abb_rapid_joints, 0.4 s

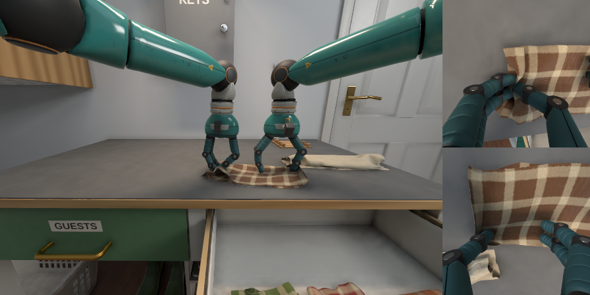R joints 105 49 -84 72 -86 79 142, 608 -159 195, 1 0 -100, 9 100 0, 72, tips 0 -44 145, 12 46 147, -12 44 146. L joints 110 24 -82 53 -88 82 -54, 608 0 194, 1 1 -100, -28 -96 -1, 0, tips 0 3 142, 12 -8 145, -12 -8 145. Torso joints 407. Base. Head 0 15. Camera 192 0 362, 97 0 -26, 0 -100 0
T_ROB_R: MoveAbsJ [105.3,48.7,-83.6,72.3,-86.3,78.8,141.5], vmax, fine, tool0;
T_ROB_R: g_MoveTo 72.2;
T_ROB_R: Set_thumb [0.0,-44.2,145.0];
T_ROB_R: Set_index [11.5,45.6,146.5];
T_ROB_R: Set_middle [-11.5,44.4,146.4];
T_ROB_L: MoveAbsJ [109.9,24.3,-82.4,53.3,-87.9,81.7,-54.1], vmax, fine, tool0;
T_ROB_L: g_MoveTo 0.0;
T_ROB_L: Set_thumb [0.0,3.4,141.7];
T_ROB_L: Set_index [11.5,-8.2,145.2];
T_ROB_L: Set_middle [-11.5,-7.7,144.5];
Set_torso [406.6];
Set_base [0.0,0.0,0.0];
Set_head [0.0,15.0];

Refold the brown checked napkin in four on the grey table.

T_ROB_R: MoveAbsJ [105.5,49.5,-83.5,72.8,-86.2,79.3,141.3], vmax, fine, tool0;
T_ROB_R: g_MoveTo 88.2;
T_ROB_R: Set_thumb [0.0,-54.6,145.1];
T_ROB_R: Set_index [11.5,51.9,146.4];
T_ROB_R: Set_middle [-11.5,50.3,146.3];
T_ROB_L: MoveAbsJ [109.8,24.2,-82.4,53.2,-87.9,81.7,-54.1], vmax, fine, tool0;
T_ROB_L: Set_thumb [0.0,-12.5,132.5];
T_ROB_L: Set_index [11.5,7.6,138.0];
T_ROB_L: Set_middle [-11.5,7.2,137.4];
Set_head [-0.2,15.0];
